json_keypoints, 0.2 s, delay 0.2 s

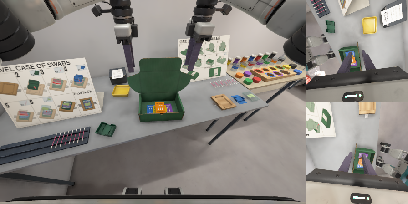R 603 -171 252, -1 0 -100, -100 -6 1, 40. L 587 99 251, -1 -1 -100, 100 6 -1, 40. Base. Head 0 48. Camera 149 0 493, 67 0 -74, 0 -100 0
{"right": {"points": [604.4, -171.2, 371.8, 632.5, -168.9, 251.4, 573.0, -172.5, 252.2]}, "left": {"points": [588.6, 100.1, 371.1, 616.9, 101.1, 250.7, 557.3, 97.7, 251.5]}, "base": [0.0, 0.0, 0.000], "head": [0.000, 0.836]}

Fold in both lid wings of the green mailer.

{"right": {"points": [608.3, -169.4, 371.4, 638.2, -167.7, 251.5, 578.7, -171.3, 251.4]}, "left": {"points": [592.6, 99.2, 370.3, 622.4, 100.6, 250.4, 562.9, 97.1, 250.3]}}
